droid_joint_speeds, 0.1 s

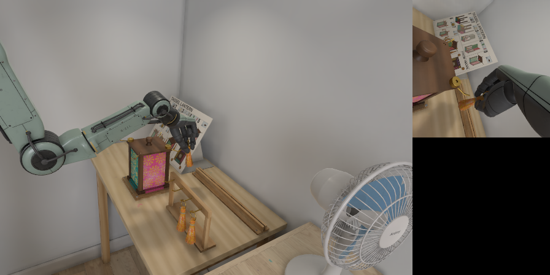R joints -13 11 104 14 -67 -43, 660 178 212, 36 -10 -93, 63 76 16, 5, tips 19 44 148, 31 69 150, 8 67 149, -13 51 67. Torso joints 779. Base. Camera 340 -715 660, 37 84 -39, 93 -36 10

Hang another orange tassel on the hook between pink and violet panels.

[-0.01, 0.01, -0.04, 0.00, 0.02, 0.00, 1.00, 0.000, 0.000, 0.000, 0.000, 0.000, 0.000, 0.000, 0.000, 0.000, 0.000, 0.000, 0.000, 0.000, 0.000, 0.000, 0.00]
